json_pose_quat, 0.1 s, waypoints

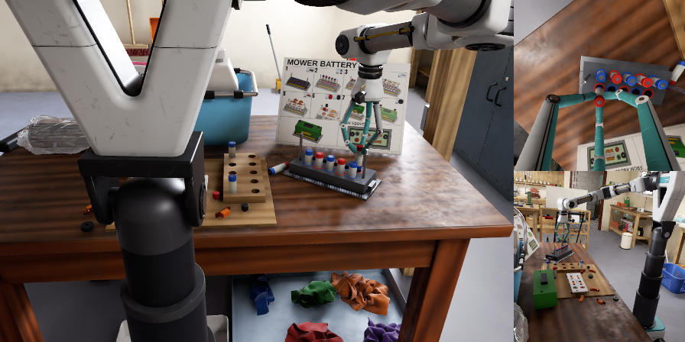R 593 -412 109, -1 0 -100, 83 56 -1, 14, tips 0 -13 199, 11 7 199, -13 8 199. Base. Camera -447 -154 596, 88 2 -47, 3 -100 0
{"arm": {"position": [0.593, -0.412, 0.109], "rotation": [0.002, -0.467, -0.884, 0.002], "gripper": 0.014, "thumb": [0.000, -0.013, 0.199], "index": [0.011, 0.007, 0.199], "middle": [-0.013, 0.008, 0.199]}, "base": [0.000, 0.000, 0.000]}

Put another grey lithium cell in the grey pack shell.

{"arm": {"position": [0.590, -0.410, 0.108], "rotation": [-0.017, -0.467, -0.884, 0.003], "gripper": 0.013, "thumb": [0.000, 0.006, 0.192], "index": [-0.015, -0.007, 0.187], "middle": [0.014, -0.007, 0.186]}}
